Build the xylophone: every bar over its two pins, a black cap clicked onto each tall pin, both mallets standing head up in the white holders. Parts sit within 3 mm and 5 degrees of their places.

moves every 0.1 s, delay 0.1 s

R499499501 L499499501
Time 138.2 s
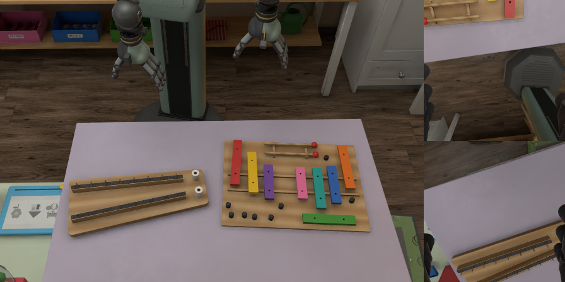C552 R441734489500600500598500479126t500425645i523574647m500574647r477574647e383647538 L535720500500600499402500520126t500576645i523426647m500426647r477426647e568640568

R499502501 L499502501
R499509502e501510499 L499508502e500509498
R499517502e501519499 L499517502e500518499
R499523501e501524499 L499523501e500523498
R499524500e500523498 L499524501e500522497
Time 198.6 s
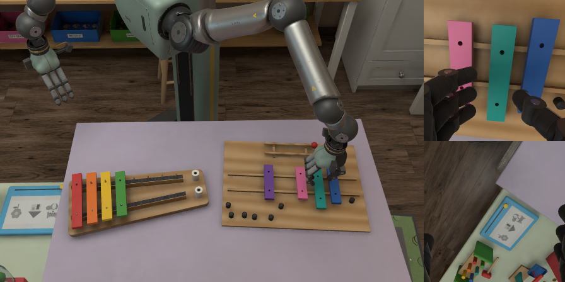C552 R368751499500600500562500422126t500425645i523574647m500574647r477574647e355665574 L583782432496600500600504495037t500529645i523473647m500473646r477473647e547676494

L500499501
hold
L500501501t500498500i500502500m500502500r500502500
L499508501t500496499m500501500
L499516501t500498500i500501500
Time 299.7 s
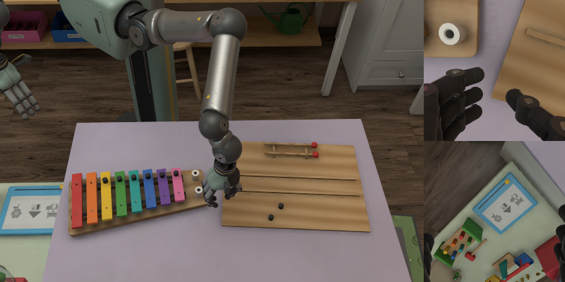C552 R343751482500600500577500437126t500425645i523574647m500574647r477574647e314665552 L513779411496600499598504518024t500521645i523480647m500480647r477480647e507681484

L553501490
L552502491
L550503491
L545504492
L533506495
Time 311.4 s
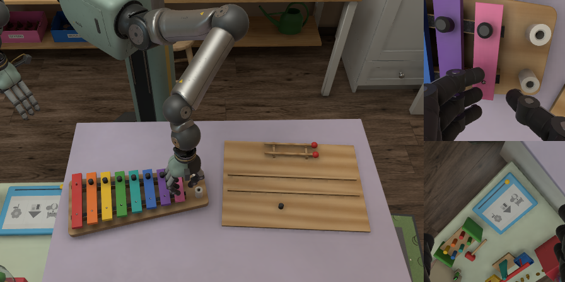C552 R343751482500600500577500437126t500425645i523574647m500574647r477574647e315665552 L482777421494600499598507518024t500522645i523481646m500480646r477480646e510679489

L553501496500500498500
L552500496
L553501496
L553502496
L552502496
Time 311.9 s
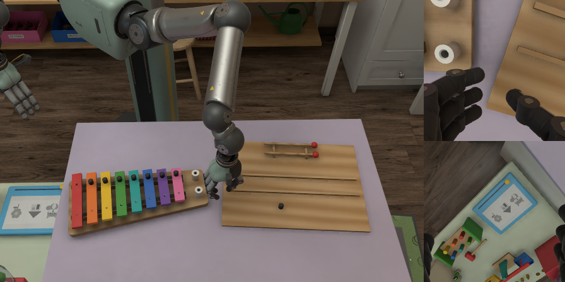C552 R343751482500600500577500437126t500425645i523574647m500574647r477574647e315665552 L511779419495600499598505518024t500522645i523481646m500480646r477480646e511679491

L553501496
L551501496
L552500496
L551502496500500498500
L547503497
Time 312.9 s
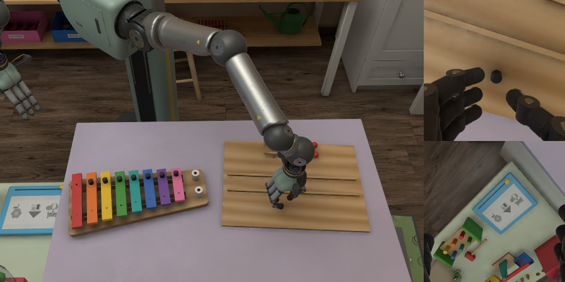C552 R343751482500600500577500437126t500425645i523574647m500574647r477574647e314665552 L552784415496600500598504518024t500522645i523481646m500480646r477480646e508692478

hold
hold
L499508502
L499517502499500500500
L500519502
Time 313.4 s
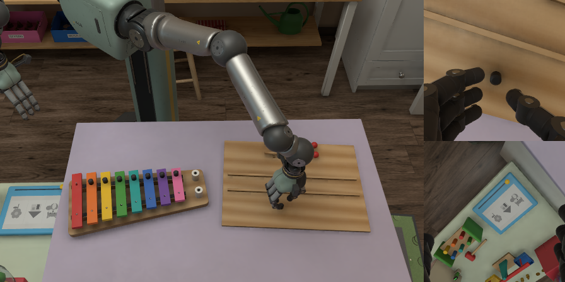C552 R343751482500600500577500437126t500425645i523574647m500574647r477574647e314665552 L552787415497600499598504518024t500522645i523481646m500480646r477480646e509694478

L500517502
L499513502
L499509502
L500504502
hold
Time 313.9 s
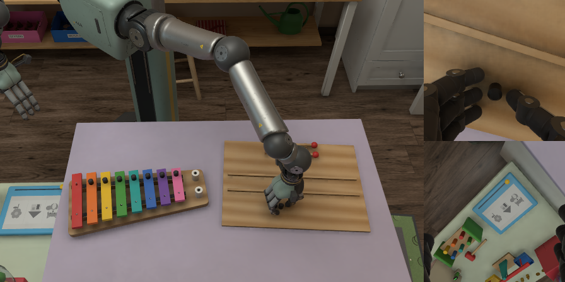C552 R343751482500600500577500437126t500425645i523574647m500574647r477574647e314665552 L552794415496600499598504518024t500522645i523481646m500480646r477480646e510698478

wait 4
L499498502
hold
hold
hold
Lt500496499i500503500m500503500r500503500
Lt500494499i500504500m500505500r500504500
Lt500495500r500504500
Lt500496500i500504500m500505500r500504500
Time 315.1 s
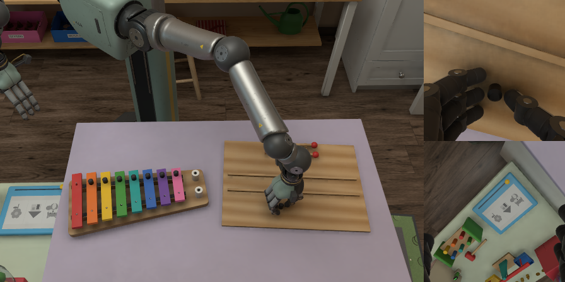C552 R343751482500600500577500437126t500425645i523574647m500574647r477574647e314665552 L552794415497600499598504518017t500518645i523484646m500483646r477483646e510698478

Lt500496500i500504500m500505500r500504500
Lt500499500i500500501m500501500r500501500
Lt500495498i500501499m500502499r500501499
Lt500492497i500502499m500504498r500502499
L499494502t500490496i500504498m500505498r500503499
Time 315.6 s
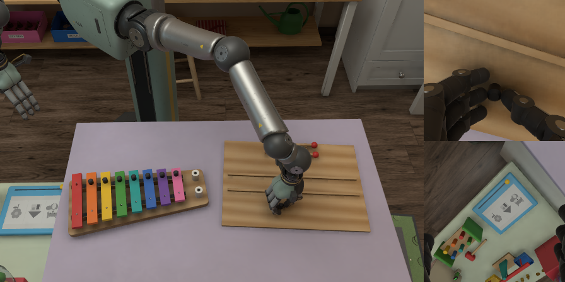C552 R343751482500600500577500437126t500425645i523574647m500574647r477574647e314665552 L552794415497600499598504518012t500515644i523487646m500485647r477486646e510698478

L499485502m500507498r500504499
L496473502i500503499m500509497
L491463503t500494498m500510497
L478463504m500511496
L461473505
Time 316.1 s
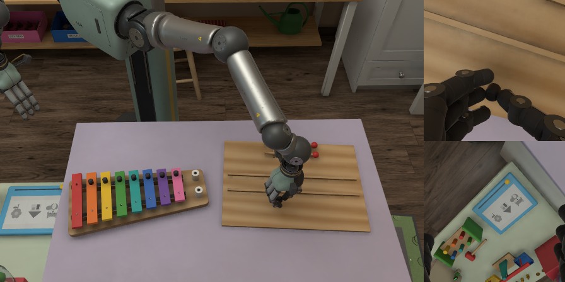C552 R343751482500600500577500437126t500425645i523574647m500574647r477574647e314665552 L545779416497600499598503518011t500512643i523491645m500483647r477490645e509688482

L450486506i500501500r500501500e500476517
L447494506e500482514
L445498506
L445499506
L444498506
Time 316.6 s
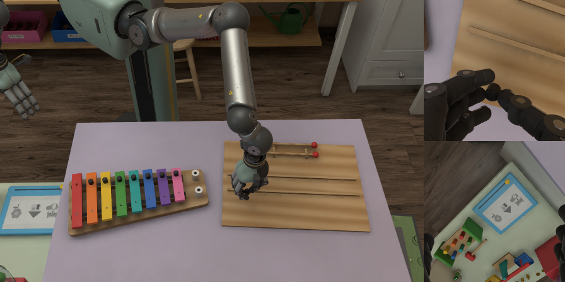C552 R343751482500600500577500437126t500425645i523574647m500574647r477574647e315665552 L516777418497600499598503518011t500512644i523491645m500483647r477491645e510678491

L445498506500500500500
L446498506
L445498505
L445498506
L446498506
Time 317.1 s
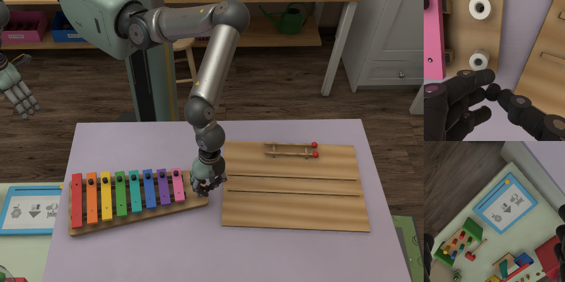C552 R343751482500600500577500437126t500425645i523574647m500574647r477574647e315665552 L489776420497600499598503518011t500512644i523491645m500483647r477491645e509678490

L446498506
L446498506
L445499506m500512496e486505479
L446498506e482502478
L445498506e478500477
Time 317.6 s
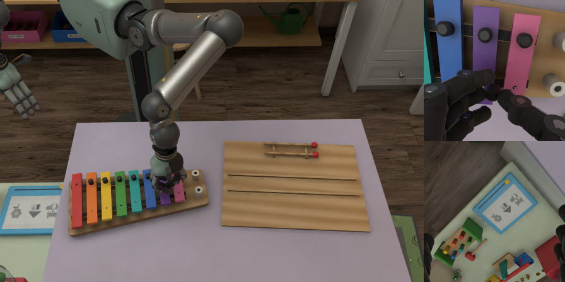C552 R343751482500600500577500437126t500425645i523574647m500574647r477574647e315665552 L456776422497600499598503518011t500512644i523491645m500484647r477491645e503680480

L446498505
L446498505
L446498506
L445497506499500500500
L446497505
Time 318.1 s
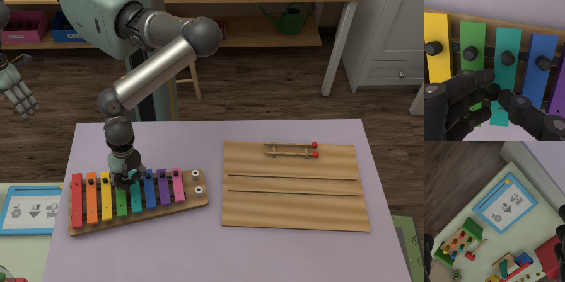C552 R343751482500600500577500437126t500425645i523574647m500574647r477574647e315665552 L426775425498600498598502518011t500512644i523491645m500484647r477491645e486676469

L445497505
L446498505
L448498505
L451499505e460500488
L459501505e468507488
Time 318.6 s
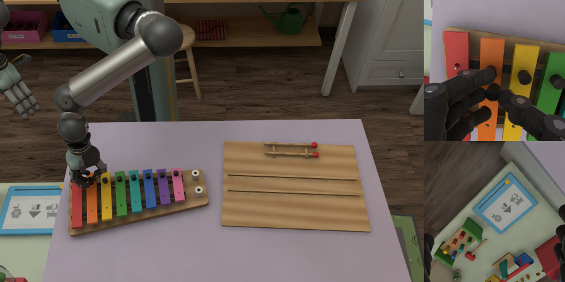C552 R343751482500600500577500437126t500425645i523574647m500574647r477574647e315665552 L400775426498600498598503518011t500512644i523491645m500484647r477491645e463672462

L473504504e479510489
L485504502e489509492
L494501501
Lt500495499m500513495
hold
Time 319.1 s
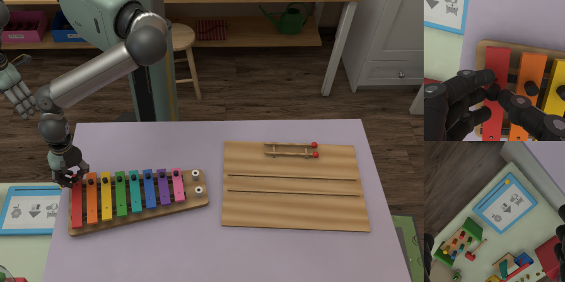C552 R343751482500600500577500437126t500425645i523574647m500574647r477574647e315665552 L392777427497600498598503518011t500513644i523491645m500484647r477491645e457675459

hold
hold
hold
L501499501m500511496
Lt500494498m500510496
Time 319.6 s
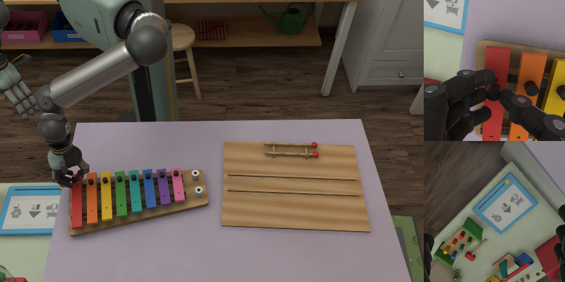C552 R343751482500600500577500437126t500425645i523574647m500574647r477574647e315665552 L393777427497600498598503518011t500514645i523491645m500485647r477491645e457675459

hold
L500499501t500495498
Lm500510497
L500500501i500499501
L501503501500500502500m500509497r500499501
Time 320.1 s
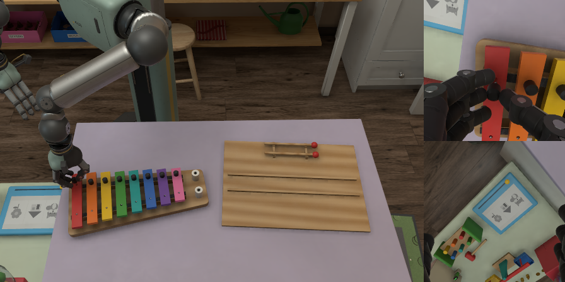C552 R343751482500600500577500437126t500425645i523574647m500574647r477574647e315665552 L393777427497600498598504518011t500514645i523491645m500485647r477491645e458675459

L502506502500500504500
L502507502500499504500
L501507502t500496498m500508497
L500507502t500496499
L500506501m500507498
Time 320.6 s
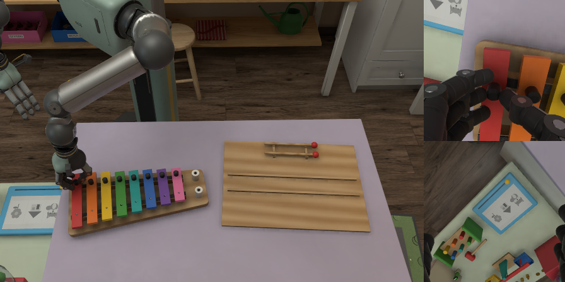C552 R343751482500600500577500437126t500425645i523574647m500574647r477574647e315665552 L393781427492600498598508519011t500514645i523490645m500485647r477490646e461678458

L500503501m500508497
hold
Li500499500m500506498r500499500
Lt500496499
Lt500497499m500505499
L500500501t500499500i500501500m500502500r500501500
L500501501t500501500i500501500m500499500r500501500
Li500499500r500499500
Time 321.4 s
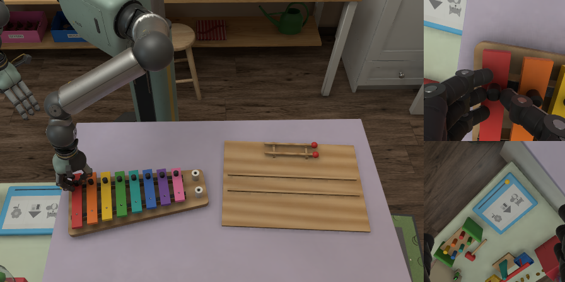C552 R343751482500600500577500437126t500425645i523574647m500574647r477574647e315665552 L393782427492600498598508519013t500515645i523490646m500484647r477490646e461678458

Lt500501500
Lt500501500i500498500m500499500r500498500
Lt500504500i500496500m500497500r500496500
Lt500506500i500495500m500496500r500495500
L500497501t500504499
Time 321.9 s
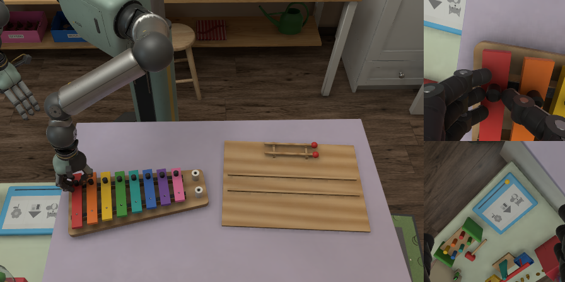C552 R343751482500600500577500437126t500425645i523574647m500574647r477574647e315665552 L393782427492600498598508519019t500518645i523486645m500482647r477486646e461678458

L500495501i500496501m500499500r500496501
L500493502500500499500i500497501m500501500
L498491502501501496500
L495489502502500494500
L496489502501500495500r500499500
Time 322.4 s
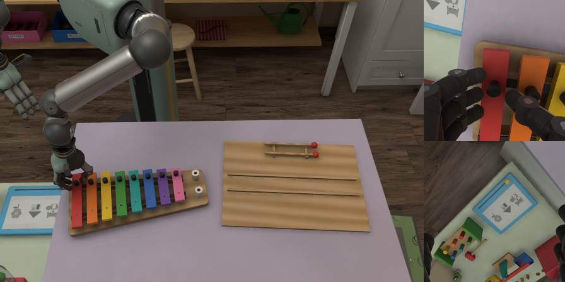C552 R343751482500600500577500437126t500425645i523574647m500574647r477574647e315665552 L392779427497600500598503519022t500520645i523482646m500481647r477482647e456676458

L498490502i500499500
L500494501
hold
hold
hold
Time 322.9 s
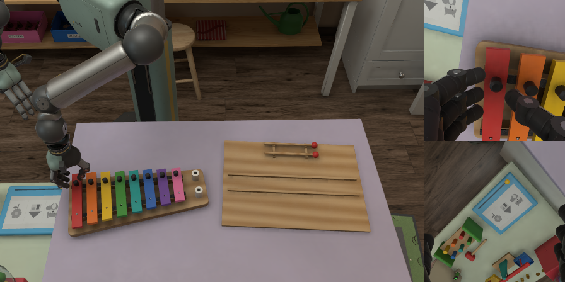C552 R343751482500600500577500437126t500425645i523574647m500574647r477574647e315665552 L392777427499600500598501519021t500520645i523482646m500481647r477482647e455674459

hold
hold
Lt500497500i500503500m500505499r500503500
Lt500496500i500505500m500506499r500505500
hold
Lt500496500i500505500m500505500r500505500
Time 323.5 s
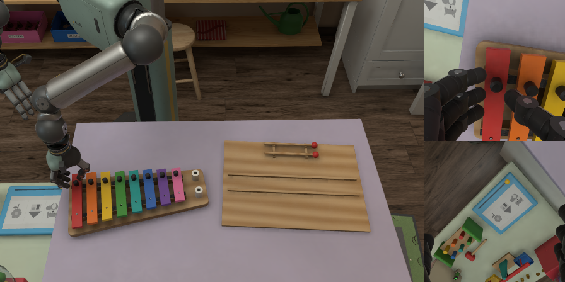C552 R343751482500600500577500437126t500425645i523574647m500574647r477574647e315665552 L392777427499600500598501518015t500518644i523485646m500485646r477484647e455674459

Lt500496500i500505500m500504500r500505500
Lt500496500i500505500m500504500r500505500
Lt500496500i500505500m500505500r500505500
Lt500496500i500505500r500505500
Lt500496500i500505500m500504500r500505500
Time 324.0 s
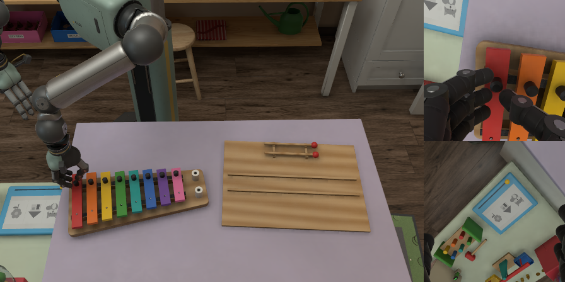C552 R343751482500600500577500437126t500425645i523574647m500574647r477574647e315665552 L392777427499600500598501518004t500513644i523491647m500491646r477491647e455674459

Lt500496500i500504500m500504500r500504500
Lt500496500
Lt500496501
Lt500499500m500501500
Lt500497499i500502499m500503499r500502499
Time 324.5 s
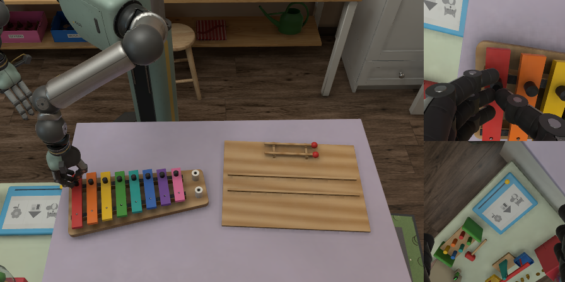C552 R343751482500600500577500437126t500425645i523574647m500574647r477574647e315665552 L392777427499600500598501518000t500509645i523496647m500494647r477496647e455674459

Lt500497498
L500501501m500504498
L500506502
L500510502m500504499
L500511502
L500510501t500495498i500503499m500505498r500503499
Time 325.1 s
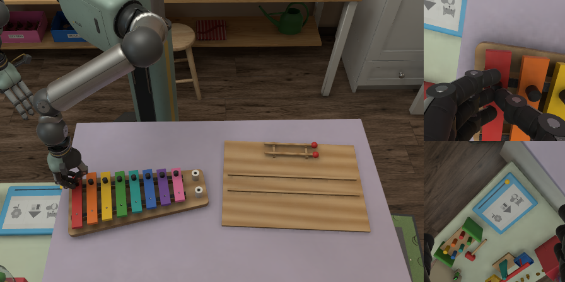C552 R343751482500600500577500437126t500425645i523574647m500574647r477574647e315665552 L392779427499600499598501519000t500509644i523497646m500494647r477497646e455675458

L501514501
L501515501i500502500
hold
L500508501
L501497501
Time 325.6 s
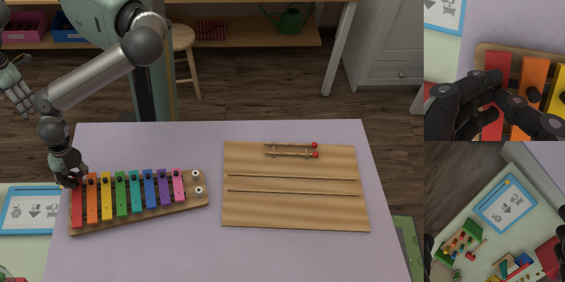C552 R343751482500600500577500437126t500425645i523574647m500574647r477574647e315665552 L392779428499600499598501519000t500508644i523499646m500494647r477500645e454676458

L500490501
L500486502i500499500r500499501e504500501
L500486503t500495498i500500499r500499500e504502499
Lt500494498m500506498r500500499e501501499
Lt500494497i500501499m500507498r500501499
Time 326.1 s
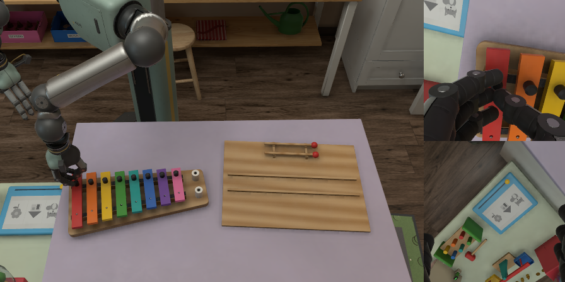C552 R343751482500600500577500437126t500425645i523574647m500574647r477574647e315665552 L392775428499600500598501519000t500507644i523500645m500493647r477499645e456675459

Lt500493497
Lt500493497i500501500m500508497r500501500
L503499502t500495497m500507497
L509500502t500499499i500498501m500504498r500498501
L516501503t500500499
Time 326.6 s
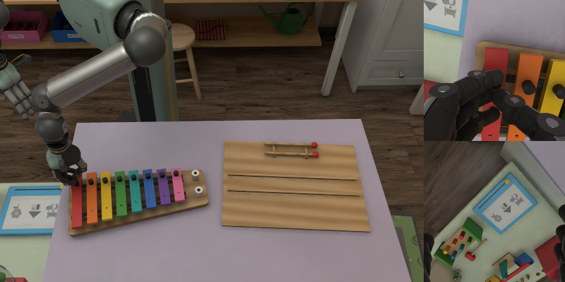C552 R343751482500600500577500437126t500425645i523574647m500574647r477574647e315665552 L394775428499600500598501519000t500507644i523500645m500493647r477500645e458675459

L520501503
L520501504
L516501503m500503499
L511503503
L505508502t500498500
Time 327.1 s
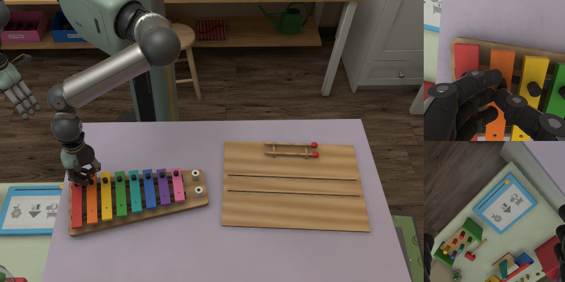C552 R343751482500600500577500437126t500425645i523574647m500574647r477574647e315665552 L403777429499600500598501519000t500508644i523498645m500494647r477498645e466677460

L501512502
L500512501
L500512501t500496498i500501500m500505498r500502500
L500516501t500495499
L500516501
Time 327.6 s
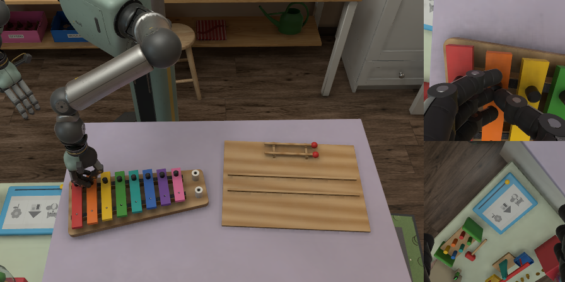C552 R343751483500600500578500437126t500425645i523574647m500574647r477574647e315665552 L403780429499600499598501519000t500508643i523499645m500492647r477500646e466678459

Li500501500m500507498
L499509500
L499498500
L511490502
L531488505
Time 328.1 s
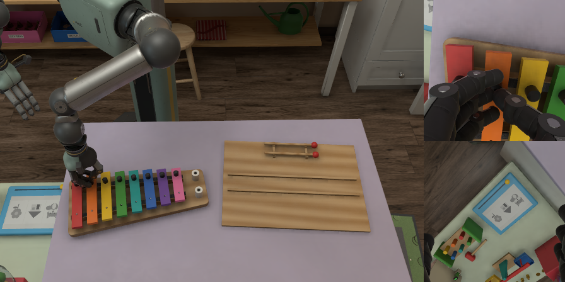C552 R342752481500600500577500437126t500425645i523574647m500574647r477574647e315665552 L406778429500600500598500518000t500507644i523500645m500493648r477500645e467677460

L536494507
L519504505t500496498i500499500r500499500
L504511503
L498513501t500495498i500500499
L499512501i500502500m500508497r500502500
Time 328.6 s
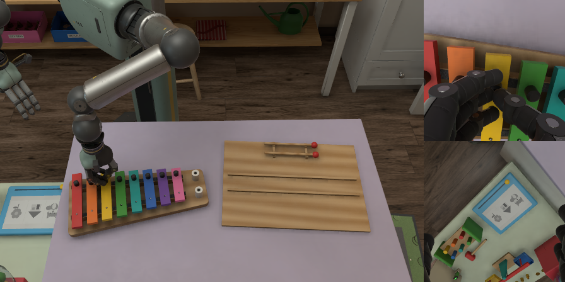C552 R343751482500600500577500437126t500425645i523574647m500574647r477574647e315665552 L414779430499600499598501519000t500507644i523499645m500493648r477500645e476679462

L500516501t500496499i500501500m500507498r500501500
L499516500
L499516500
L499510500
L499498500
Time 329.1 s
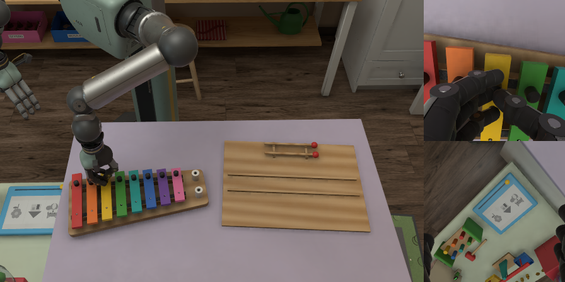C552 R343751482500600500577500437126t500425645i523574647m500574647r477574647e315665552 L414779430500600500598500519000t500508644i523500645m500493648r477501645e475679462

L511491502
L532488505
L536493507e533506513
L520504506500500501500i500498500m500505497r500498500e514502506
L504511502
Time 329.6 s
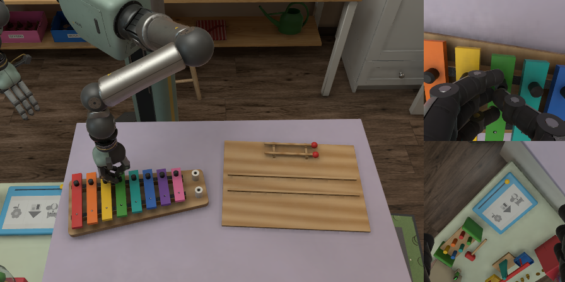C552 R343751482500600500577500437126t500425645i523574647m500574647r477574647e315665552 L425778431498600500598502518000t500507644i523500645m500493648r477500645e487681466

L498513501t500495498i500499500m500506497r500499500
L498512501t500496498i500502500m500508497r500502500
L499516501i500502500r500502500
L499516500
L499516500
